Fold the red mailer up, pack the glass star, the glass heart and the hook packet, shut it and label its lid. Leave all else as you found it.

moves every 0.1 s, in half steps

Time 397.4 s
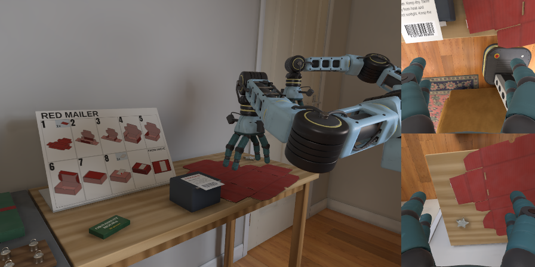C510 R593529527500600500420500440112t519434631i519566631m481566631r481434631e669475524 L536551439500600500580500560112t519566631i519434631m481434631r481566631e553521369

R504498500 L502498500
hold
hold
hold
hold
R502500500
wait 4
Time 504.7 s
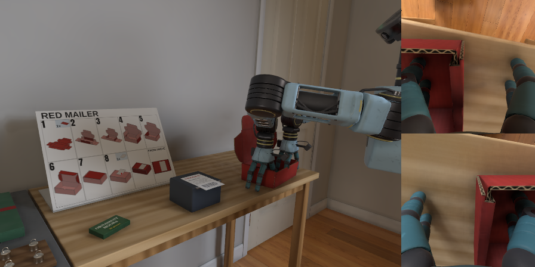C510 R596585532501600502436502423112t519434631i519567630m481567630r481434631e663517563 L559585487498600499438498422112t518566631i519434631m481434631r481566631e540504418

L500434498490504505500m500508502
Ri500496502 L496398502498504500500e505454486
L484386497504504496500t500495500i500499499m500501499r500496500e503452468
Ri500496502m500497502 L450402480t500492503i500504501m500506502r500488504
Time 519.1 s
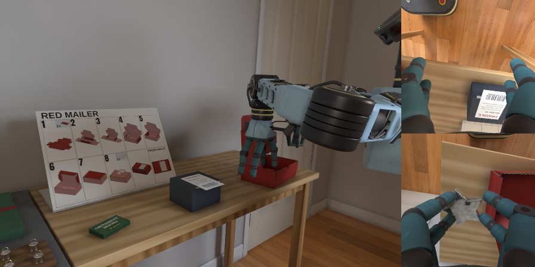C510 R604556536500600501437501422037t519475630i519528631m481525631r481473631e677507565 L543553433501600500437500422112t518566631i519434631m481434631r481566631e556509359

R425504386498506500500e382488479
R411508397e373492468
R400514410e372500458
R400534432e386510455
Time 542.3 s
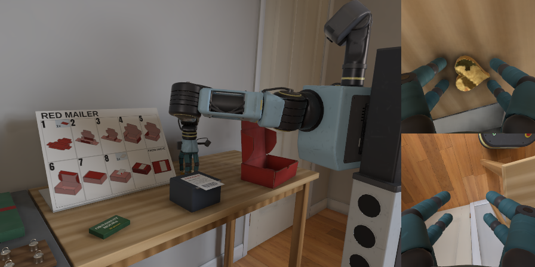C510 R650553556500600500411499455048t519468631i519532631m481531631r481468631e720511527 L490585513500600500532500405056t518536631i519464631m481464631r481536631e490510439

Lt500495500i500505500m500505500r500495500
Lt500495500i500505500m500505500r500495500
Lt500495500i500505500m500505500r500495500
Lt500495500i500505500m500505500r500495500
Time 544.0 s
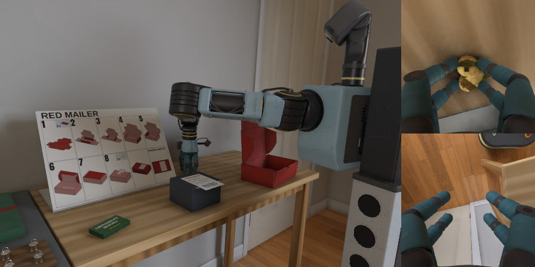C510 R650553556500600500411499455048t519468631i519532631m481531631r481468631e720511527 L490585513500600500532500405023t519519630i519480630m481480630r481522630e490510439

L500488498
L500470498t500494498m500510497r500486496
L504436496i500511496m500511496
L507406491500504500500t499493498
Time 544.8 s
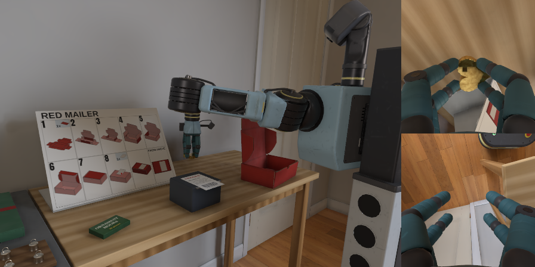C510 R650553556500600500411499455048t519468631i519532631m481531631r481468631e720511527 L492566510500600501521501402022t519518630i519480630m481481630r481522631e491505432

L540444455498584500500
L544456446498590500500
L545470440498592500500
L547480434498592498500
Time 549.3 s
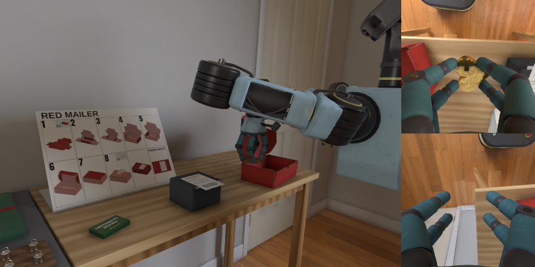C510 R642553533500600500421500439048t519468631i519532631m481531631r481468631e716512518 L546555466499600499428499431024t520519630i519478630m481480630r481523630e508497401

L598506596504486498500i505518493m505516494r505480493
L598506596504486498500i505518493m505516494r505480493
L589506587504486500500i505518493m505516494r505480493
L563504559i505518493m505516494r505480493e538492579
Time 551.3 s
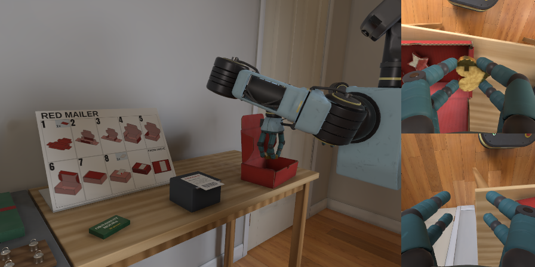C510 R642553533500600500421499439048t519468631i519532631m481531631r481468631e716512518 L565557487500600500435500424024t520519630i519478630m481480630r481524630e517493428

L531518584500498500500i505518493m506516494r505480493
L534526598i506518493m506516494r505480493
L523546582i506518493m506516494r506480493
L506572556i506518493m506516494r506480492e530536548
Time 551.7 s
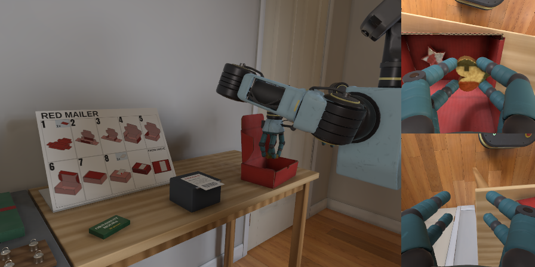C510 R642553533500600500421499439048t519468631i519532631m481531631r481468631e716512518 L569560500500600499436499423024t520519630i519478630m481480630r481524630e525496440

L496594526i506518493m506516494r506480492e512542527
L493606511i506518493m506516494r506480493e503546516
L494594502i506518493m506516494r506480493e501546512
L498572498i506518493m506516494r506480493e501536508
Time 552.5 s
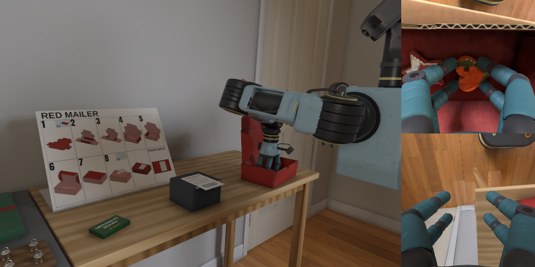C510 R642553533499600500421499439048t519468631i519532631m481531631r481468631e716512518 L569583505500600500436500423025t520519630i519478630m481480630r481524631e527506445

Lt500503500i500497500m500497500r500502500
Lt499504500i500496500m500496500r500504500
Lm500497500
hold
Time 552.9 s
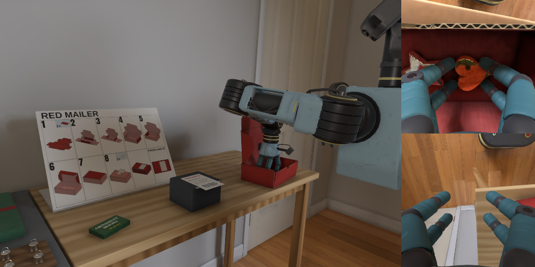C510 R642553533500600500421499439048t519468631i519532631m481531631r481468631e716512518 L569583505500600500436500423032t520523630i519474631m481476631r481528631e527506445

Lt500502500m500498500r500500499
Lt500503500i500499500m500498500r500499500
Lt499503500
Lt499503501
hold
Lm500499501
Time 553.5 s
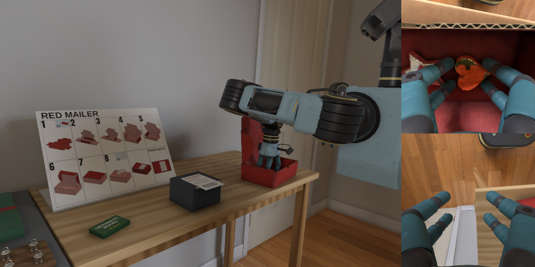C510 R642553533500600500421499439048t519468631i519532631m481531631r481468631e716512518 L569583505500600500436500423037t519527631i519473631m481474631r481527631e527506445

Lm500499500
hold
L502486498
L508444499
L514404497
L511378481
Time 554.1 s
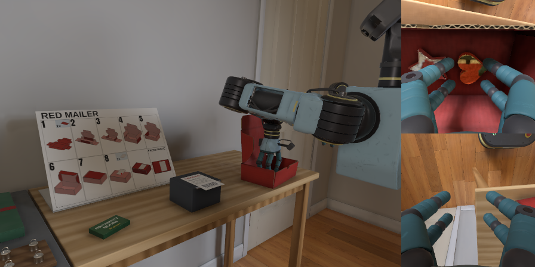C510 R642553533500600500421499439048t519468631i519532631m481531631r481468631e716512518 L569579505500600500436500423038t519528631i519473631m481473631r481527631e527503444

L500380456e481442461
L480406421e461448435
L459434395e445460410
L440460382e435478393
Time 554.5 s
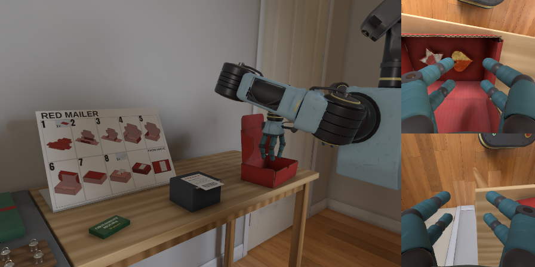C510 R642553533499600499421499439048t519468631i519532631m481531631r481468631e716512518 L568560496499600501436500423038t519528631i519473631m481473631r481527631e521495435

L422474382e434494379
L407486391e440508372
L397494398e449516368
L390500405e459524365
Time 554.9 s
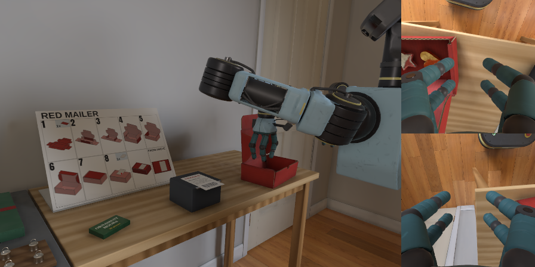C510 R642553533499600500421499439048t519468631i519532631m481531631r481468631e716512517 L554557478500600501436501423038t519528631i519473631m481473631r481527631e511495414

L386500407t500504500i500495500m500495500r500505500e471530364
L384502409e483532367
L383502411498498500500t500508500i500491500m500492500r500508500
L381502415498496500500r500506500
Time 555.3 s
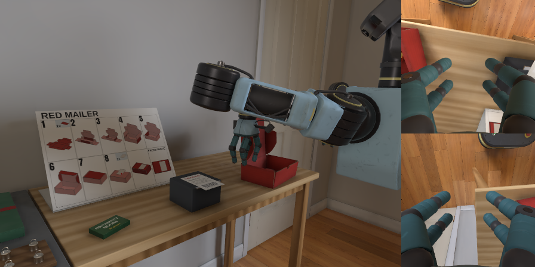C510 R642553533499600500421499439048t519468631i519532631m481531631r481468631e716512518 L536557464500600501436501423047t519532631i519469631m481468631r481532631e508500392

L379502417498494500500t500507500i500492500m500493500r500508500
L379500417496492502500t500506500i500493500m500493500r500507500
L379500417496492502500t500507500i500492500m500492500r500508500
L379500417496492502500t500507500i500493500m500493500r500507500
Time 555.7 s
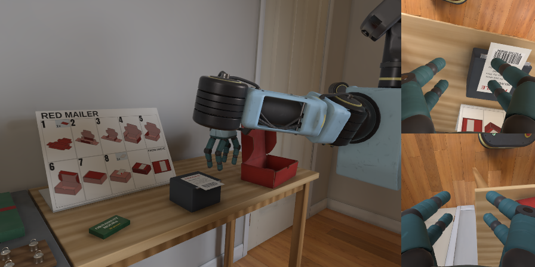C510 R642553533499600500421499439048t519468631i519532631m481531631r481468631e716512518 L519557452501600501438501421061t519539631i519461631m481462631r481539631e510507374

L379502417498492502500t500507500i500493500m500493500r500507500
L379502417498492502500t500507500i500493500m500493500r500507500
L379502415498492502500t500507500i500493500m500493500r500507500
L379502417498492502500t500507500i500492500m500492500r500508500
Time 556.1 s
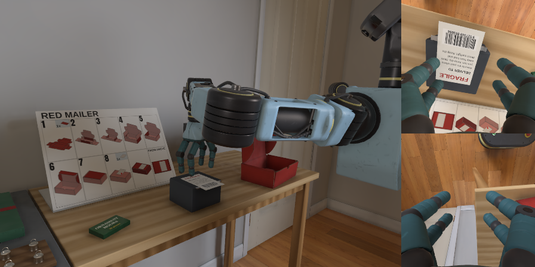C510 R642553533499600500421499439048t519468631i519532631m481531631r481468631e716512518 L499557439501600501442501419077t519547631i519454631m481454631r481546631e514511363

L379502417498492502500t500506500i500493500m500492500r500507500
L379502417498492502500t500507500i500492500m500492500r500508500
L379500417498492502500t500507500i500493500m500493500r500507500
L379500415498492502500t500506500i500493500m500494500r500507500
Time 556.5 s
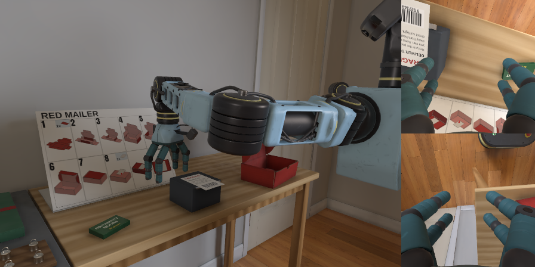C510 R642553533500600500421499439048t519468631i519532631m481531631r481468631e716512518 L477557425501600501446501416096t519557631i519444631m481444631r481556631e516513360

L379500417498492502500i500496500
L379502417
L383510421498494504500
L396536428
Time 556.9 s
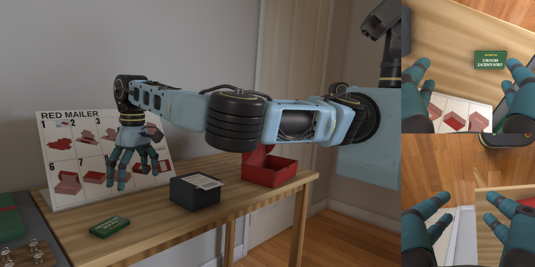C510 R642553533500600500421499439048t519468631i519532631m481531631r481468631e716512518 L457557412502600501449502414104t519560631i519440631m481440631r481560631e515512362

Re498502500 L417568440e486494527
L449604462
L474610478
L491584489
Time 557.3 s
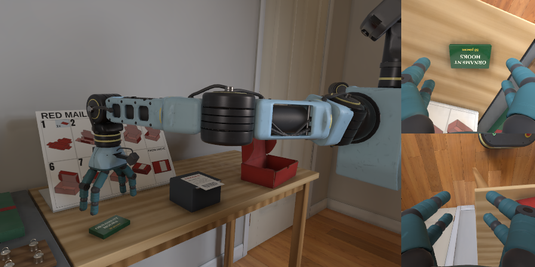C510 R642553533500600500421500439048t519468631i519532631m481531631r481468631e716512518 L447571405501600500450501414104t519560631i519440631m481440631r481561631e513512367

hold
hold
hold
hold
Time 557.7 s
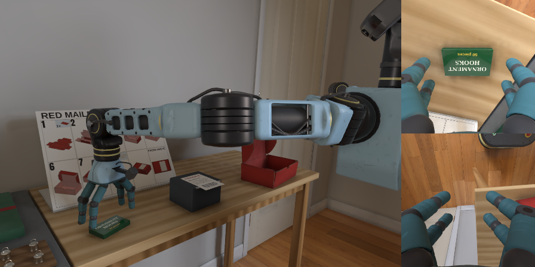C510 R642553533500600500421500439048t519468631i519532631m481531631r481468631e716512518 L446577404500600500450500414104t519560631i519440631m481440631r481561631e513513367

hold
hold
L504498500
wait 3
L506512500500498500500
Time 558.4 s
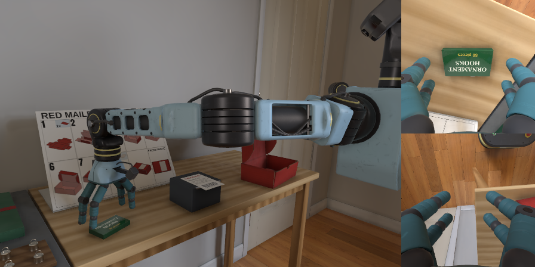C510 R642553533500600500421500439048t519468631i519532631m481531631r481468631e716512518 L446577404500600500450500414104t519560631i519440631m481440631r481561631e513513366

L510526497
L510538497
L506538498
L504530498
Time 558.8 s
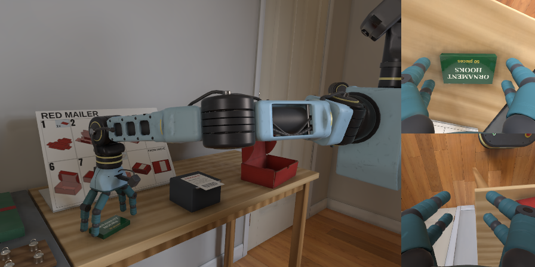C510 R642553533500600500421500439048t519468631i519532631m481531631r481468631e716512518 L447582404500600500450500413104t519560631i519440631m481440631r481561631e513514366

L502520500
L502510500
hold
hold
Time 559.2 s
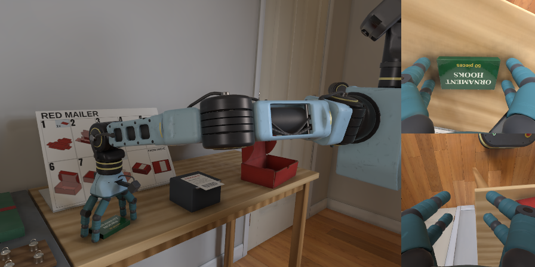C510 R642553533500600500421500439048t519468631i519532631m481531631r481468631e716512518 L447585404500600500451500413104t519560631i519440631m481440631r481561631e513514367

Lt500495500i500506500m500505500r500495500
hold
Lm500505500r500495500
Lt500496500i500505500m500505500r500495500
Lt500496500i500505500m500505500r500495500
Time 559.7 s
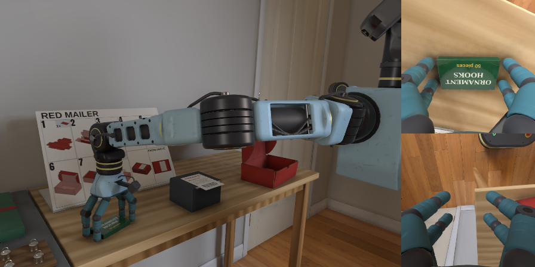C510 R642553533500600500421500439048t519468631i519532631m481531631r481468631e716512518 L447585404500600500450500413092t519555631i519446631m481446631r481555631e513514366

Lt500496500i500506500m500505500r500495500
Lt500496500i500506500m500505500r500495500
Lt500496500i500506500m500505500r500495500
Lt500496500i500506500m500505500r500495500
Lt500499500i500502500m500502500r500498500
Lt500495501i500510501m500509501r500491501
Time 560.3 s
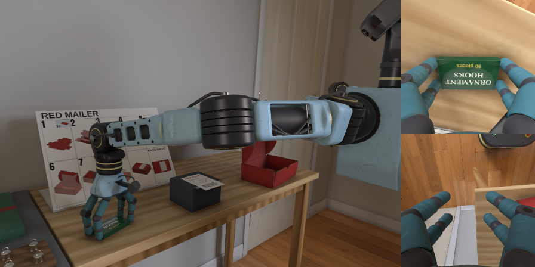C510 R642553533500600500421500439048t519468631i519532631m481531631r481468631e716512518 L447585404500600500450500413081t519550631i519453631m481452631r481549631e513514366

Lt500489500i500518500m500518500r500482500
Lt500485500i500524499m500523499r500476499
Lm500522499
Lr500478500
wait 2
L502484498
L504464500
L510426505
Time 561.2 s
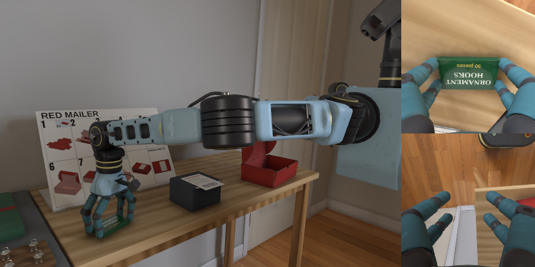C510 R642553533500600500421500439048t519468631i519532631m481531631r481468631e716512518 L447583404500600500450500413078t519548631i519453631m481453631r481548631e513514366

L517394513
L530374522500502500500
L543372531500506498500
L564394551500512498500
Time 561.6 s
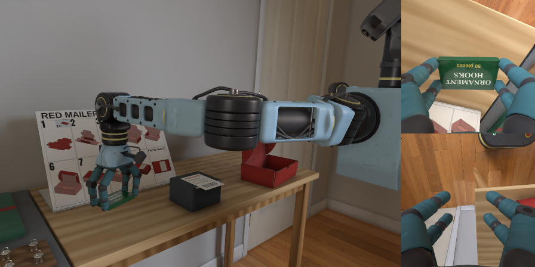C510 R642553533500600500421500439048t519468631i519532631m481531631r481468631e716512518 L451565407499600500450500414078t519548631i519453631m481453631r481548631e514513363

L584424570500518498500
L601456584498520498500
L608476592500522498500
L612488593500522498500
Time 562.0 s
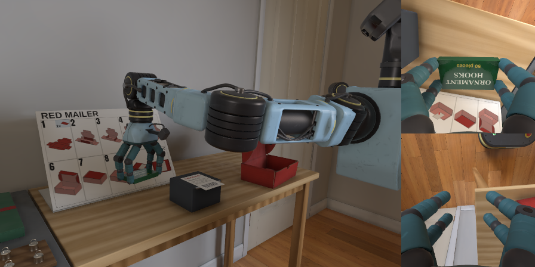C510 R642553533500600500421500439048t519468631i519532631m481531631r481468631e716512518 L465555419499600500441499419078t519548631i519453631m481453631r481548631e515512362

L612492595500522498500
L614494595500522498500
L614494597502522498500e485480537
L614496597502522498500e481476544
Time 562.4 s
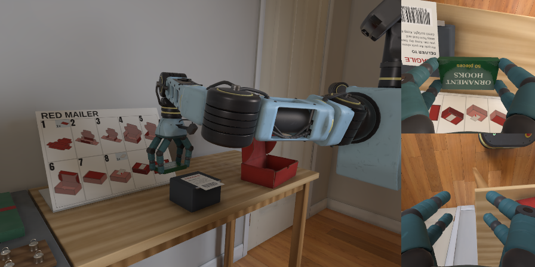C510 R642553533500600500421500439048t519468631i519532631m481531631r481468631e716512518 L480554433499600499433499426078t519548631i519453631m481453631r481548631e513511365

L614494595502522498500e480466554
L614494595502522498500e479466564
L608494590500522498500e480468570
L579496564
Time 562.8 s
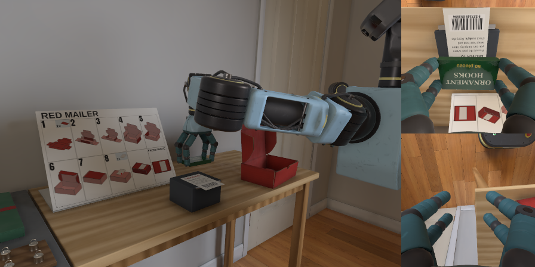C510 R642553533500600500421500439048t519468631i519532631m481531631r481468631e716512518 L500553450499600500424499436078t519548631i519453631m481453631r481547631e510505375

L545498535502510496500
hold
L506500502502502498500
hold
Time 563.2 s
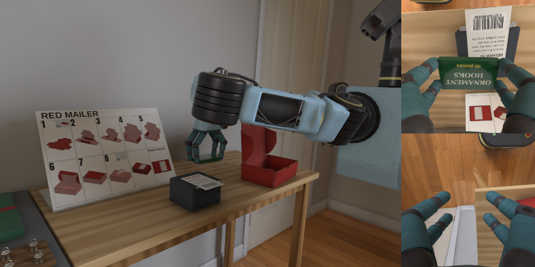C510 R642553533500600500421499439048t519468631i519532631m481531631r481468631e716512518 L506553455500600500421500439078t519548631i519453631m481453631r481548631e509504378

hold
hold
B500496502
B501486509
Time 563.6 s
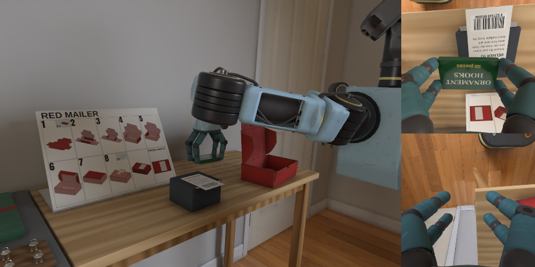C510 R642553533500600500421500439048t519468631i519532631m481531631r481468631e716512518 L506553455500600500421500439078t519548631i519453631m481453631r481548631e509504379

B503471520
B506456530
B507445536
B508440539
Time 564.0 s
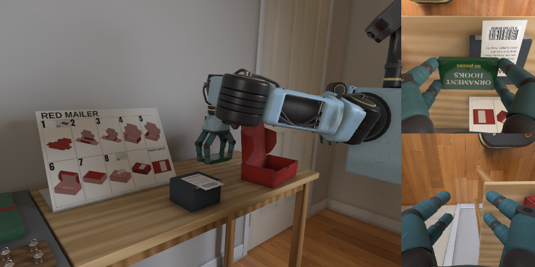C510 R645553545500600500425500433048t519468631i519532631m481531631r481468631e720512535 L515553457500600500426500433078t519548631i519453631m481453631r481548631e524504381

B507440540
B507444537
B505454531
B504467522
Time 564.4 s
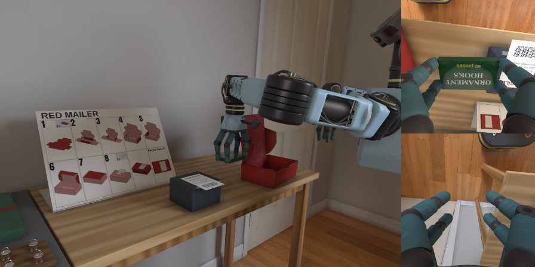C510 R648553563499600499433499426048t519468631i519532631m481531631r481468631e723512560 L528553461500600500433500426078t519548631i519453631m481453631r481547631e544504386

B502483512
hold
hold
hold
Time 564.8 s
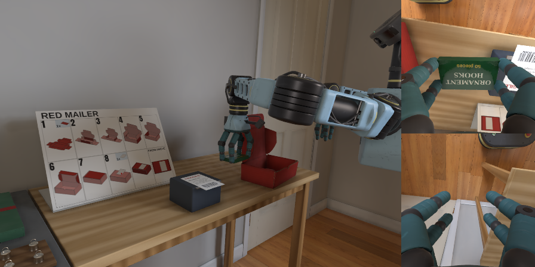C510 R647553565500600500435500424048t519468631i519532631m481531631r481468631e723512565 L530553461500600500435500424078t519548631i519453631m481453631r481548631e548504387

hold
hold
hold
hold
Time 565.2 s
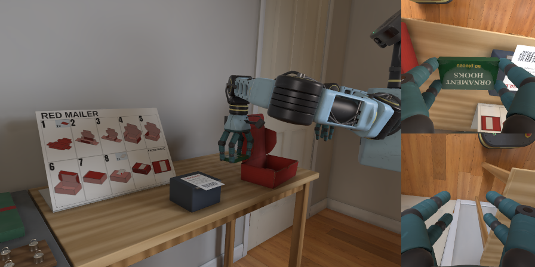C510 R648553566500600499434499424048t519468631i519532631m481531631r481468631e723512565 L530553462500600500435500424078t519548631i519453631m481453631r481548631e548504387

L537512515
L575522534
L603522556
L612516567
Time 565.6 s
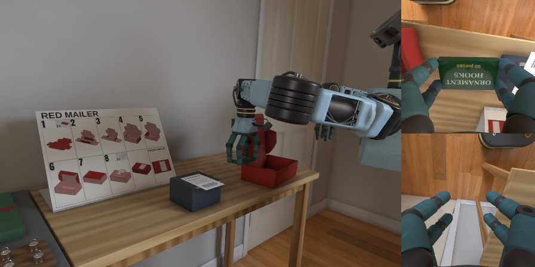C510 R648553565500600500434500424048t519468631i519532631m481531631r481468631e723512565 L536555465500600500435500424078t519548631i519453631m481453631r481548631e547504390

L610506575502498498500e478476578
L609504580e481466588
L607500582502498498500e484466600
L602500576
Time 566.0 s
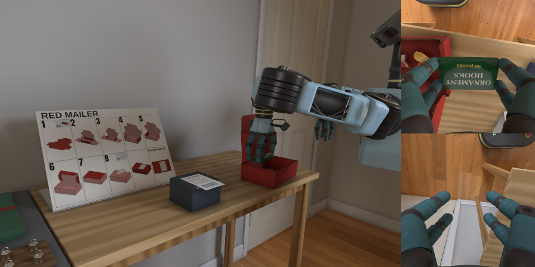C510 R648553565500600500434500424048t519468631i519532631m481531631r481468631e723512565 L556557479500600500435499424078t519548631i519453631m481453631r481548631e543499404

L575498554
L544500529
L517498509
hold
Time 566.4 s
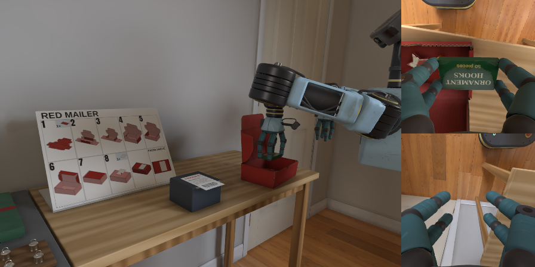C510 R648553566500600500434499424048t519468631i519532631m481531631r481468631e723512565 L565557486500600500436500424078t519548631i519453631m481453631r481548631e543497413

hold
hold
hold
L517504535
L532510570
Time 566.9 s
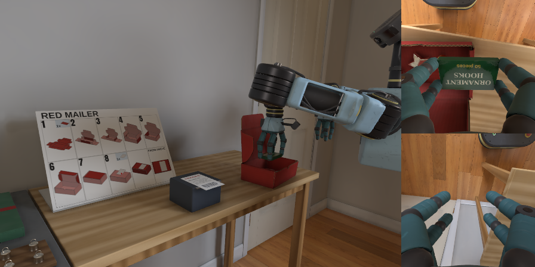C510 R648553565500600500434499424048t519468631i519532631m481531631r481468631e723512565 L566557487500600500436500424078t519548631i519453631m481453631r481548631e543497414

L544514599e511490617
L549518606
L542536597
L530558580
